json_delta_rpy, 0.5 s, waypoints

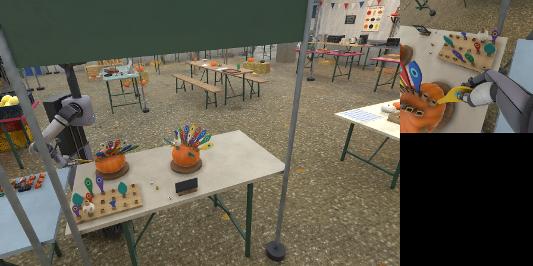R 278 -464 212, 35 79 -50, 46 -61 -65, 0, tips 12 33 104, 20 44 106, 5 45 105, -9 35 48. Base. Camera 1239 -1516 936, -16 89 -43, 99 15 -5

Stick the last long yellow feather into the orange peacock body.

{"arm": {"position": {"x": 4.0, "y": 8.8, "z": -5.8}, "rotation": {"roll": 0.3, "pitch": 0.0, "yaw": 0.1}, "thumb": {"thumb_x": 5.9, "thumb_y": 33.4, "thumb_z": -20.0}, "index": {"index_x": -5.1, "index_y": -18.7, "index_z": -9.3}, "middle": {"middle_x": -1.2, "middle_y": -16.2, "middle_z": -9.4}, "ring": {"ring_x": 0.0, "ring_y": -0.4, "ring_z": 0.3}}}
